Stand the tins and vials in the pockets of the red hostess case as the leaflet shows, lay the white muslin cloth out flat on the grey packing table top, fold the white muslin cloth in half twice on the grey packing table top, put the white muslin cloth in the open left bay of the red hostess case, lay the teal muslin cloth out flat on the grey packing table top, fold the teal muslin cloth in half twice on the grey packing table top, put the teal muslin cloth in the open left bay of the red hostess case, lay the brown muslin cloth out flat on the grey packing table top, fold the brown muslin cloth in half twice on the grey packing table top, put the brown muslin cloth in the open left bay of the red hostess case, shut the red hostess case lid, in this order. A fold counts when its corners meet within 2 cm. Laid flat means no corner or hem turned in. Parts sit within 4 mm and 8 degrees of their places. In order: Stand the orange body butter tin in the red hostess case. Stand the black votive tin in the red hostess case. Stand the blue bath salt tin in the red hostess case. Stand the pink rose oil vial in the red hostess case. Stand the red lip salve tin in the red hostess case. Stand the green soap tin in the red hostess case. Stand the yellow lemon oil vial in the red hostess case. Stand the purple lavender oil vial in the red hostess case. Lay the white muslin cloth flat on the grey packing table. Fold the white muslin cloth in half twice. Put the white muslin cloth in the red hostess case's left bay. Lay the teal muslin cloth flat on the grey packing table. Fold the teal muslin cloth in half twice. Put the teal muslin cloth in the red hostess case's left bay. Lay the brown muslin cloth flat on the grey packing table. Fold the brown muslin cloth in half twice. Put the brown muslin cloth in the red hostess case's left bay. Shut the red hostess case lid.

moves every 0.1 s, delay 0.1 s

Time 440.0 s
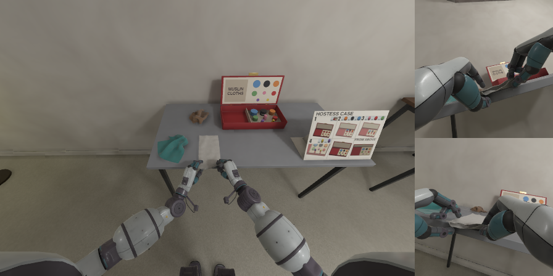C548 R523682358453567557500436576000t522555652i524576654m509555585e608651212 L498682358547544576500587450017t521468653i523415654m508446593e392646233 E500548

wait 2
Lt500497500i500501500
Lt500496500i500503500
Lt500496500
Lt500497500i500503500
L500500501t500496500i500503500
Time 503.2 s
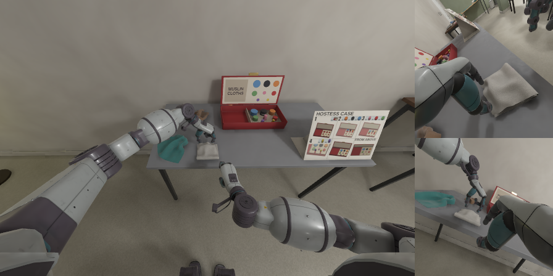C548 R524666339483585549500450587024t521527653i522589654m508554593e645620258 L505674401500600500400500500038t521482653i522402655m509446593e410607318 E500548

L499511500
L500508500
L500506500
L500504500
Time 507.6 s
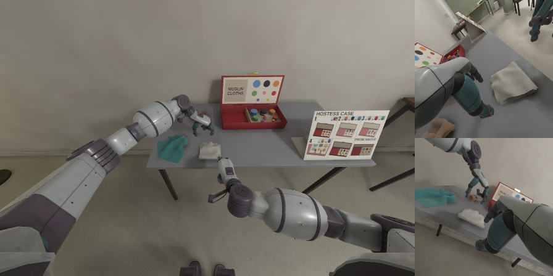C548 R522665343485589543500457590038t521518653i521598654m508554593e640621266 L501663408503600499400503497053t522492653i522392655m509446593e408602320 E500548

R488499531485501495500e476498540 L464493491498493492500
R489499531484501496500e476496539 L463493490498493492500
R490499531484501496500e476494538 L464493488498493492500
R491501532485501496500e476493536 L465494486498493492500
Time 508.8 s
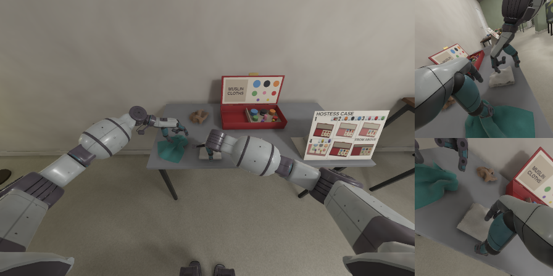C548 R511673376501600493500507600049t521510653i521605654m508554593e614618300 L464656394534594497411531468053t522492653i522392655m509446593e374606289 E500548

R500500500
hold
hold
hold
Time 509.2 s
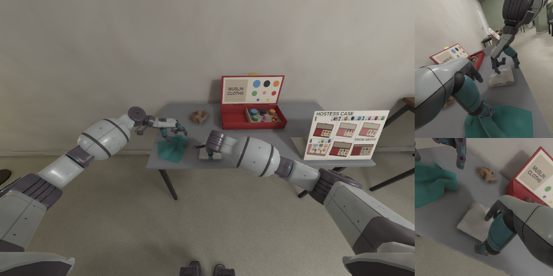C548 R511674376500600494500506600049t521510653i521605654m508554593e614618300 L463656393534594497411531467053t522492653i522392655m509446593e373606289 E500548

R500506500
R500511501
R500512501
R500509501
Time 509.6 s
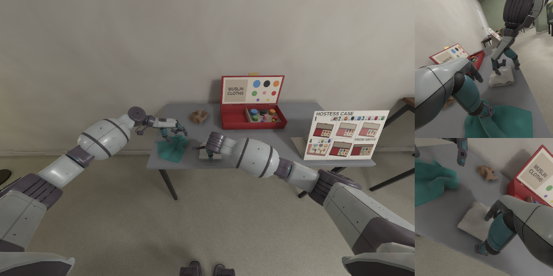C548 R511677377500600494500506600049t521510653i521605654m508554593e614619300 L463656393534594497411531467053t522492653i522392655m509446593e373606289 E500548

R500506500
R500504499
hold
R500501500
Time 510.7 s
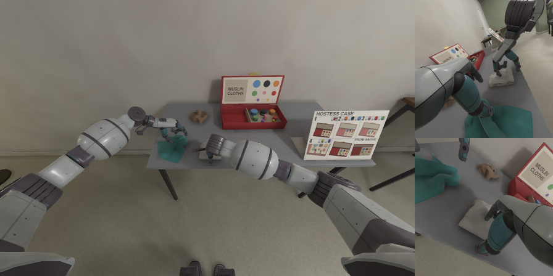C548 R511679376500600494500506600050t521510653i521606654m508554593e614621298 L463656393534594497411531467053t522492653i522392655m509446593e373606289 E500548

R500500487
R500501485499500500500e505500496
R500501484e505500496
R500500484i500499501e505501495
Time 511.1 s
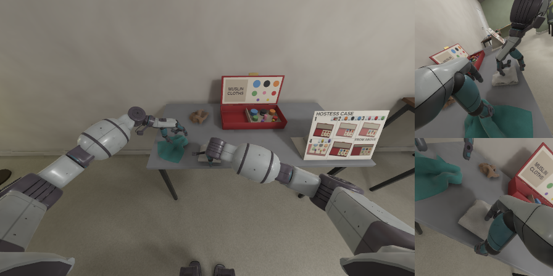C548 R511679371500600494500506600050t521510653i521606654m508554593e615621296 L463656393534594497411531467053t522492653i522392655m509446593e373606289 E500548

R500501484
R500501485
R500501485
R500501484i500498500
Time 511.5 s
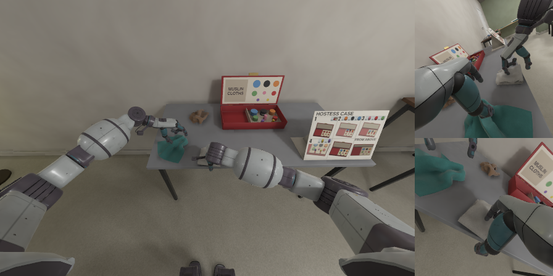C548 R511679364500600494500506600050t521510653i521607655m508554593e617622294 L463656393534594497411531467053t522492653i522392655m509446593e373606289 E500548

R500501484
R500501485
R500501487i501498499
R500501489
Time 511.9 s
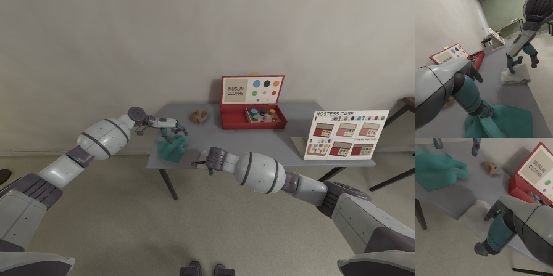C548 R511679358500600494500506600050t521510653i521606655m508554593e619624291 L463656393534594497411531467053t522492653i522392655m509446593e373606289 E500548

R500501492e502499499
R500501495e502498500
R500501498
hold
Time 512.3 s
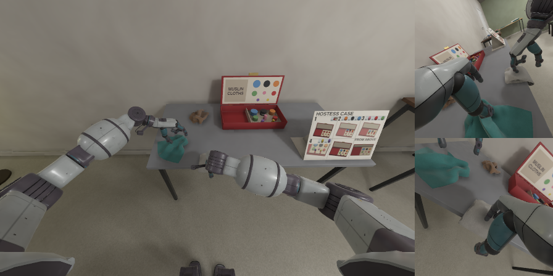C548 R511679354500600494500506600049t521510653i522605654m508554593e620624290 L463656394534594497411531467053t522492653i522392655m509446593e373606289 E500548

hold
Ri500500501
hold
hold
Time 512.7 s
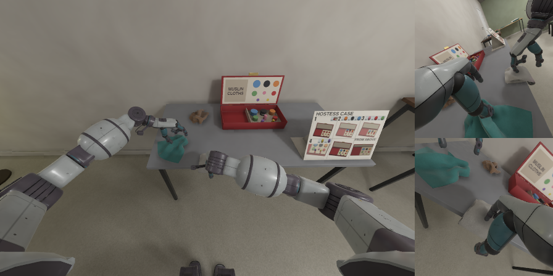C548 R511679353500600494500506600050t521510653i522605655m508554593e620624290 L463656393534594497411531467053t522492653i522392655m509446593e373606289 E500548

hold
R500503501504500500500t500505501i500497500
R500504501508500501500t500507501i500494500
R501506500512500502500i500496499
R501507499515500502500t500504500i500496500
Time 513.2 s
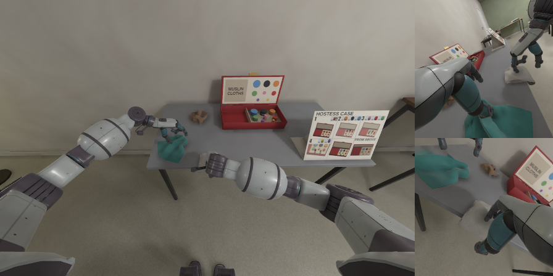C548 R511680354500600499500501600044t521514653i521603655m508554593e620625288 L463656393534594497411531467053t522492653i522392655m509446593e373606289 E500548

R501507498517500503500t500503500i500495500
R501507499518499503500t500503499i500496500e508507480
R501507498519499503500i500497500e508507480
R501508497520499503500t500499500i500499500e506509477
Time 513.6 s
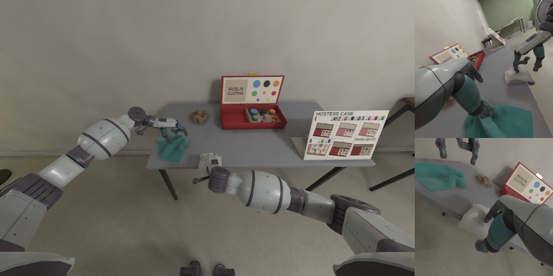C548 R511682354496597523500477597037t521518653i521597655m508554593e623628280 L463656393534594497411531467053t522492653i522392655m509446593e373606289 E500548

R501508497520499504500t500501500i500498500e505510476
R500507498520498504500t500501500i500499500e503510478
R500509498520498503500t500501500e501510480
R500508499520498503500e499509483
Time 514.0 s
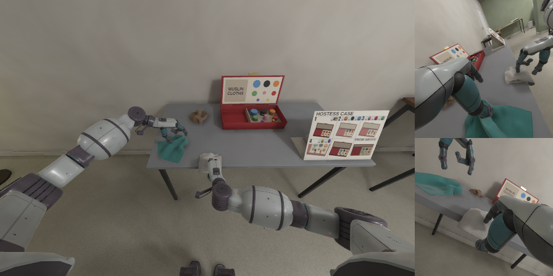C548 R512685354492589545501454589036t521519653i522596655m508554593e625632271 L463656393534594497411531467053t522492653i522392655m509446593e373606289 E500548

R500507500520498503500e497508486
R500508499520497503500e495508489
R500508500520497502500
R501508500519497502500
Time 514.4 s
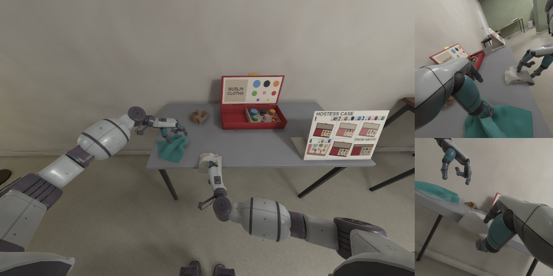C548 R511687355487572568501432573035t521520653i521596655m508554593e624635265 L463656393534594497411531467053t522492653i522392655m509446593e373606289 E500548

R500507501518497502500
R500506502517497502500
R500505502514498502500
R500504501511498501500
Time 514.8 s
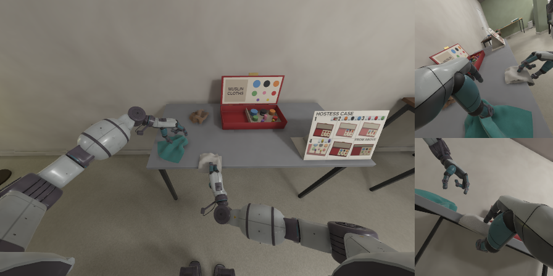C548 R512689356482549585500413549035t521520653i521596655m508554593e620638263 L463656393534594497411531467053t522492653i522392655m509446593e373606289 E500548

R500503501508498500500
R500502501506499500500
hold
hold
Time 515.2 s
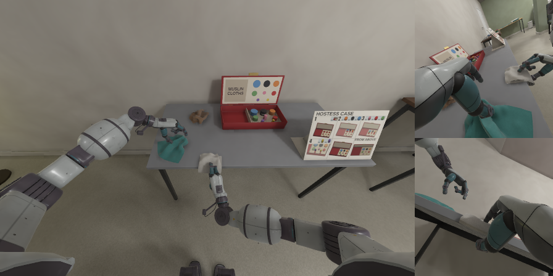C548 R512690357480537591500407538035t521520653i521596655m508554593e617640264 L463656393534594497411531467053t522492653i522392655m509446593e373606289 E500548

hold
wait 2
R500501500
R501501500
hold
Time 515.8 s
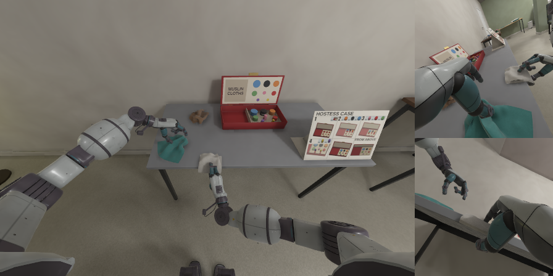C548 R512690357480536591500407537035t521520653i521596655m508554593e617640264 L463656393534594497411531467053t522492653i522392655m509446593e373606289 E500548

hold
hold
R500498501494500500500t500503500i500497500e506496502
R500495501488500500500t500507500i501493500
R501492501485500500500t500510500i501490500
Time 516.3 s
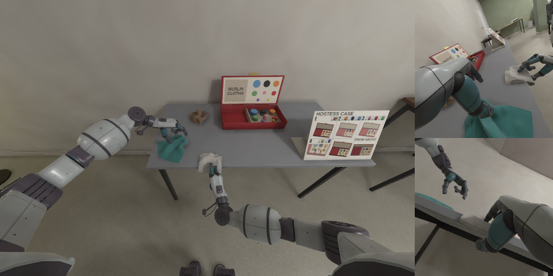C548 R512690357480539590500408540035t521520653i521596655m508554593e618639264 L463656393534594497411531467053t522492653i522392655m509446593e373606289 E500548

R500492500484500500500t500511500i501488500
R500492501483500500500t500510500i501487500
R500493502484500500500t500509500i500500499e512490504
R501494502485500500500t500502499i501492498e510490506
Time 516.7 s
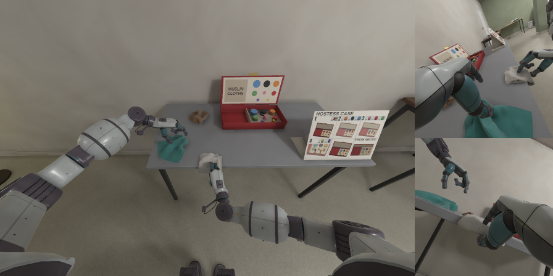C548 R512688357480559578500420560019t521532653i522588656m508554593e624636264 L463656393534594497411531467053t522492653i522392655m509446593e373606289 E500548

R500495503487500500500t501505498i502487497m500500497e508491506
R500494504490500500500t501508497i502483497m500499496
R500495504492500500500t501508498m500500496
R500497503493500500500i501491498m500500496
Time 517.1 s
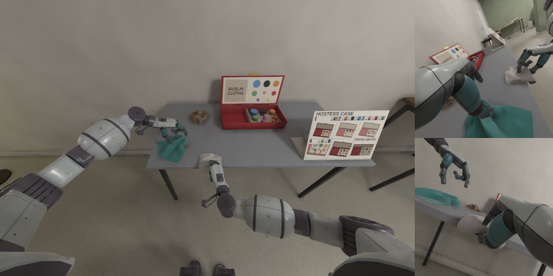C548 R512685358479572566501432574008t522539651i523580654m509554590e628632266 L463656394534594497411531467053t522492653i522392655m509446593e373606289 E500548

R500498503494500500500m500500496
R500498503495500499500i501493499m500500496
R500499503496500499500t500503500m500500496
R500500502497500500500i501494499m500500496
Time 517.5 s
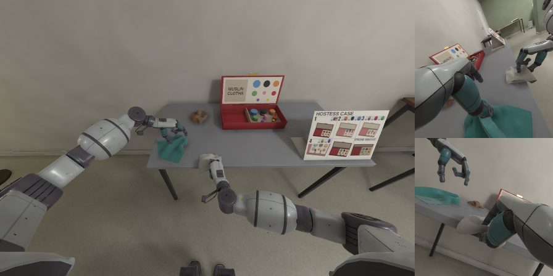C548 R512684358479578560500439579001t523542651i524575653m509554585e629630268 L463656393534594497411531467053t522492653i522392655m509446593e373606289 E500548

Rt500504500i501494499m500500496
Rt500505499i501493498m500501497
Rm500501498
Rt499502500i500495499m500502498
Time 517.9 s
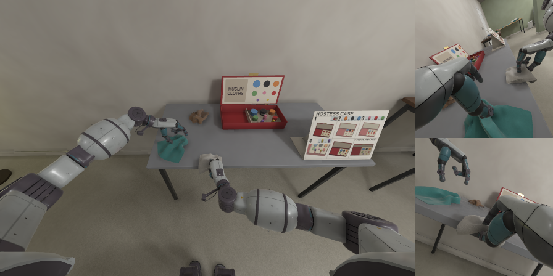C548 R512683358479579558500441581000t523544651i524573653m509555580e629630269 L463656394534594497411531467053t522492653i522392655m509446593e373606289 E500548

Rt499500501i500497500
Rt499499501i500498500
R501502502m500499502
Rt499500500m500499504
Rt499499500i500499500m500499505
Rt499498500i500500501m500499505
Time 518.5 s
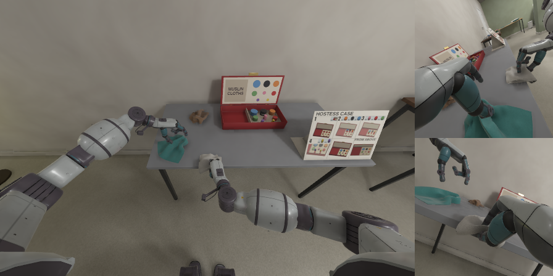C548 R512683358479579558500441581002t522542652i524573654m509555580e629630269 L463656394534594497411531467053t522492653i522392655m509446593e373606289 E500548

R500500501504500500500m500499505
R500497500509500500500m500500505
R500497499513500500500m500500504e496507494
R500498498516501500500m500500503
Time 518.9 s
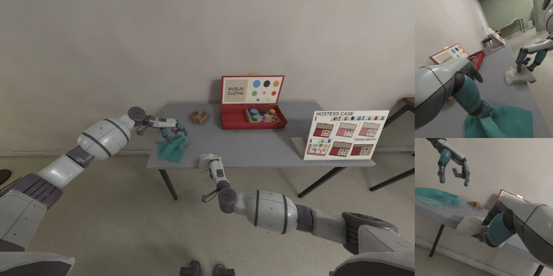C548 R512683358479577560500438579003t522540653i524574655m509554586e629631267 L463656393534594497411531467053t522492653i522392655m509446593e373606289 E500548

R500500496517501500500m500500502
R499500495517500500500t500498501i499505500m500500503
R499500496512500500500
Rm500500503
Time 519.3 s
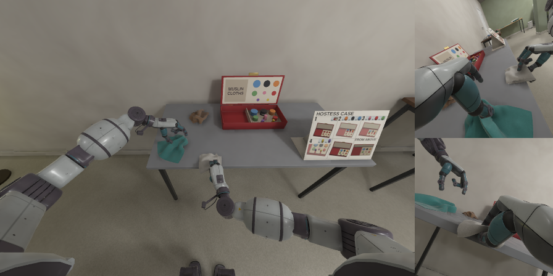C548 R512681358480560578500421561004t521540653i524574655m509554590e626634264 L463656393534594497411531467053t522492653i522392655m509446593e373606289 E500548

Ri500501500
hold
hold
Rt500502500i500499500
R500499499t500506500i500495500
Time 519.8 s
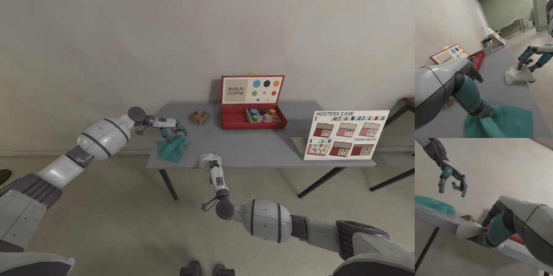C548 R512681357480556580500418557008t521538654i523578655m509554593e625635263 L463656393534594497411531467053t522492653i522392655m509446593e373606289 E500548

R500499498t500506500
R500498498t500506500i501494500
R500498499t500506500i501494500
R500498499t500506500i501494500
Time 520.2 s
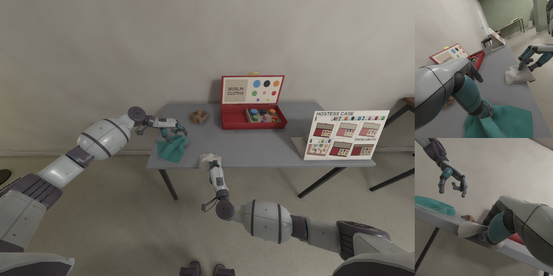C548 R512681357480556580500418557000t521543654i524573655m509554593e625635263 L463656393534594497411531467053t522492653i522392655m509446593e373606289 E500548

R500498499t500506500i501494500
Rt500507499i501493499
Rt500509499i501492498
Rt501508498i501493498
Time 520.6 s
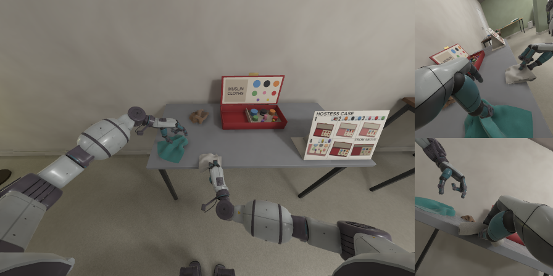C548 R512680356480556580500418557000t521547655i525569656m509554593e626635263 L463656393534594497411531467053t522492653i522392655m509446593e373606289 E500548

Rt501512496i502489497m500500497
Rt501516494i502484495m500499496
Rt501517494i502483494
Rm500500496
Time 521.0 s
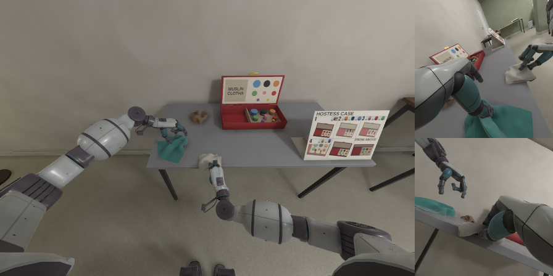C548 R512680356480556580500418557000t521547655i525569656m509554591e626635263 L463656393534594497411531467053t522492653i522392655m509446593e373606289 E500548

Ri503484495m500500496
Rm500500496
Rm500500496
R500499500m500500496
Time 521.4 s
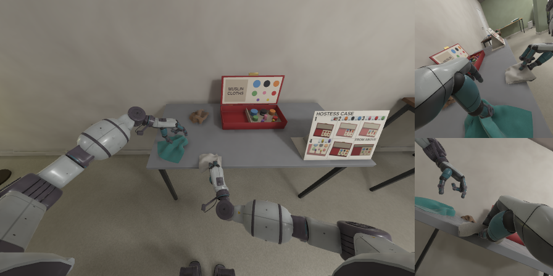C548 R512680356480556580500418557000t521547654i525568656m509553586e626635263 L463656393534594497411531467053t522492653i522392655m509446593e373606289 E500548

R500496500m500500496e502496504
R500493501m500500497
R500489502m500501497
R500488502
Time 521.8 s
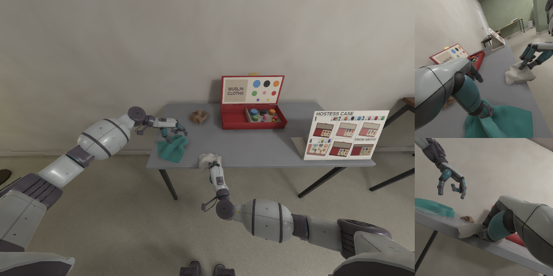C548 R512678357480556580500418557000t521546655i525567656m509554581e626634264 L463656394534594497411531467053t522492653i522392655m509446593e373606289 E500548

R501484504m500502499
R501483506499499500500
R500483507497499500500m500501499
R500484508496500500500
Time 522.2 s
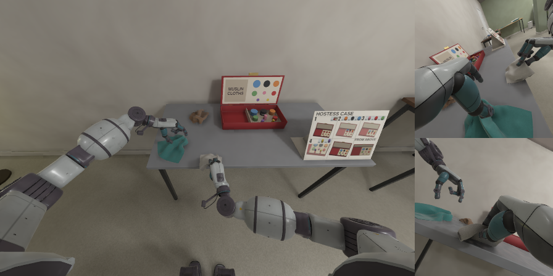C548 R512673358480556580500418558000t521546655i525567656m509555579e628632265 L463656393534594497411531467053t522492653i522392655m509446593e373606289 E500548

R500486508495500500500e504494508
R500490506496500500500e503494508
R500493504497500500500
R500495503
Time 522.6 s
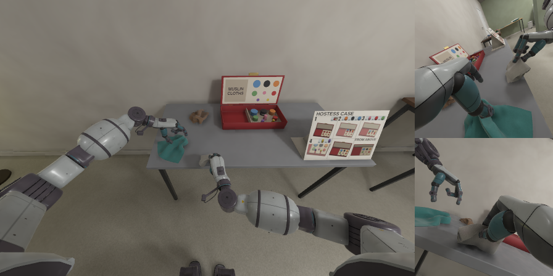C548 R512666361479562576500422563000t521546655i525567656m509556578e630630267 L463656393534594497411531467053t522492653i522392655m509446593e373606289 E500548

R500498501
hold
hold
hold
hold
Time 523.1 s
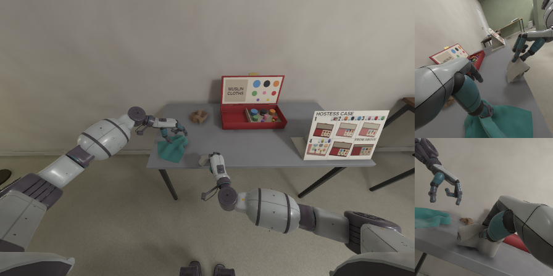C548 R512665362480563575500423564000t521546655i525567656m509556578e630629268 L463656393534594497411531467053t522492653i522392655m509446593e373606289 E500548

R500497501499500500500
R500494502497500500500
R501489504495500500500
R501487506493500500500
R500484509492500500500
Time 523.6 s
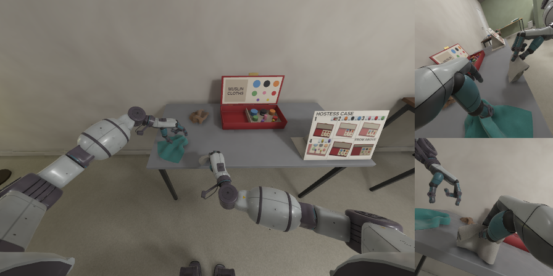C548 R512663363480565573500426567000t521546655i525567656m509556578e631628269 L463656393534594497411531467053t522492653i522392655m509446593e373606289 E500548

R500482510491500500500e503489516
R500482511490500500500e503487518
R500483512490501500500e501487518
R500483514491501499500e499487519
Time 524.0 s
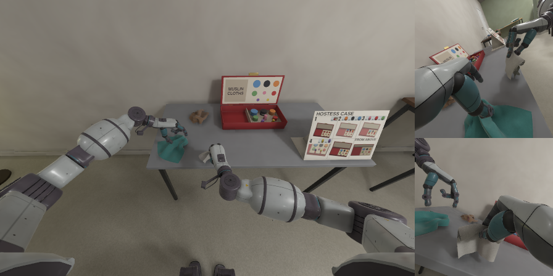C548 R512656367479574564500435576000t521546655i525567656m509556578e632623275 L463656393534594497411531467053t522492653i522392655m509446593e373606289 E500548

R500484515491501499500e499487520
R499486516490501499500
R499486518490501498500
R500489522491501498500
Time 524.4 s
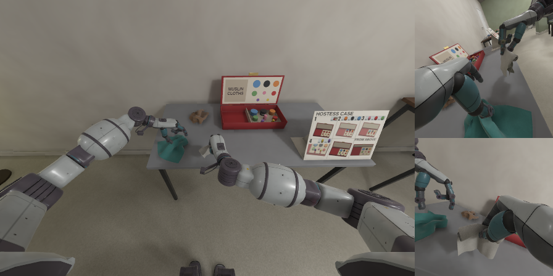C548 R512650373481582553501446584000t521546655i525567656m509556578e631618284 L463656393534594497411531467053t522492653i522392655m509446593e373606289 E500548

R500494525491500498500e493488523
R500497527492501498500e492488523
R500497528493501499500e491489521
R499497528494501499500e491490518
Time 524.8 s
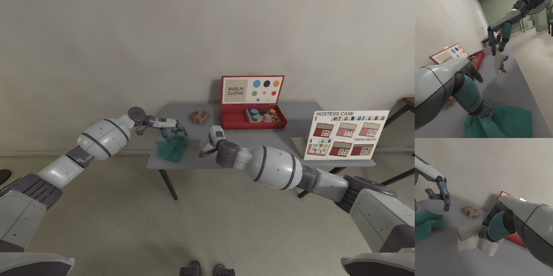C548 R512647382484589542500457590000t521546655i525567656m509556578e628613293 L463656393534594497411531467053t522492653i522392655m509446593e373606289 E500548

R500499527495500499500e491491517
R500500523497500499500e492493514
R500500519498500499500
R500499514498500499500
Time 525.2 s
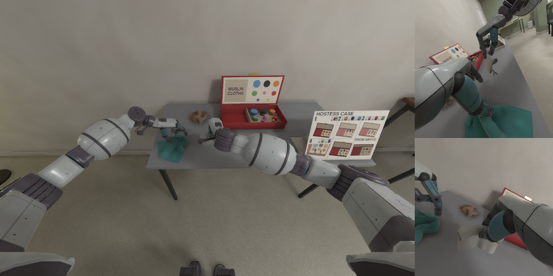C548 R512647393486592536500463593000t521546655i525567656m509556578e625610300 L463656393534594497411531467053t522492653i522392655m509446593e373606289 E500548

R500498510
R500500504
hold
hold
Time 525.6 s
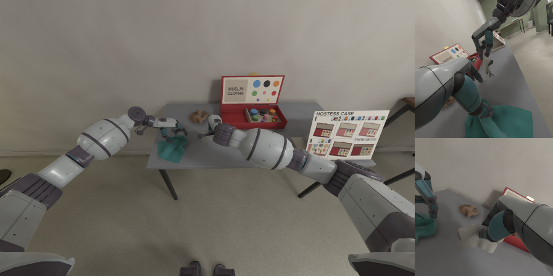C548 R512647398486593534500466594000t521546655i525567656m509556578e623609303 L463656393534594497411531467053t522492653i522392655m509446593e373606289 E500548

hold
hold
hold
hold
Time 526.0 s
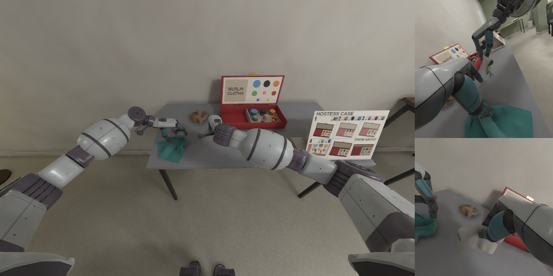C548 R512647398486593534500465594000t521546655i525567656m509556578e623609302 L463656393534594497411531467053t522492653i522392655m509446593e373606289 E500548

hold
hold
hold
hold
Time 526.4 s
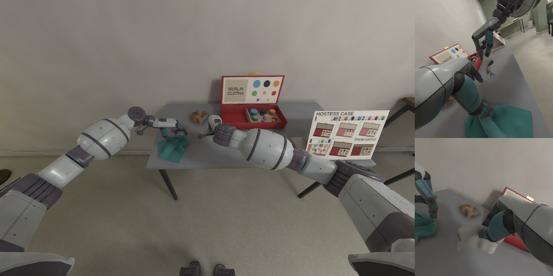C548 R512647398486593534500465594000t521546655i525567656m509556578e623609302 L463656393534594497411531467053t522492653i522392655m509446593e373606289 E500548

hold
hold
hold
hold
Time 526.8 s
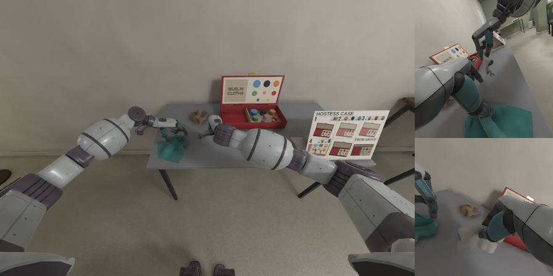C548 R512647398486593534500465594000t521546655i525567656m509556578e623609302 L463656393534594497411531467053t522492653i522392655m509446593e373606289 E500548

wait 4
R500500501
R500500504
R500500508
R500502513
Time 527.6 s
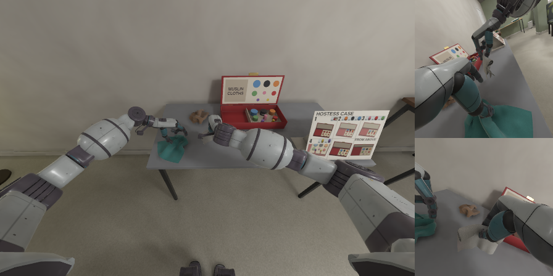C548 R512647399487593534500465594000t521546655i525567656m509556578e623609303 L463656393534594497411531467053t522492653i522392655m509446593e373606289 E500548

R500504517
R500506521e493497508
R500507523e492497508
R500507520502500500500e493500505
